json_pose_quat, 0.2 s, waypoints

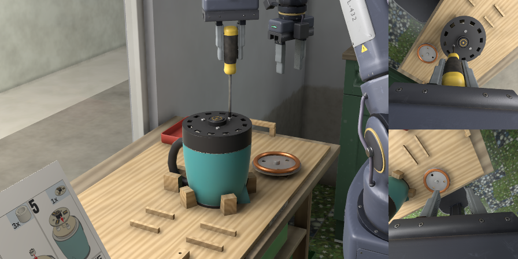R 426 -289 254, 0 0 -100, -43 -90 0, 50. L 471 -40 340, -1 2 -100, 82 57 0, 29. Base. Camera -36 1041 652, 45 -81 -38, -88 -48 -2
{"right": {"position": [0.426, -0.289, 0.254], "rotation": [0.000, 0.975, -0.222, 0.000], "gripper": 0.050}, "left": {"position": [0.471, -0.040, 0.340], "rotation": [0.011, -0.466, -0.885, -0.005], "gripper": 0.029}, "base": [0.000, 0.000, 0.000]}

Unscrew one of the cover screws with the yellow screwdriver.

{"right": {"position": [0.426, -0.289, 0.253]}, "left": {"position": [0.471, -0.040, 0.348], "rotation": [0.012, -0.470, -0.882, -0.002], "gripper": 0.000}}
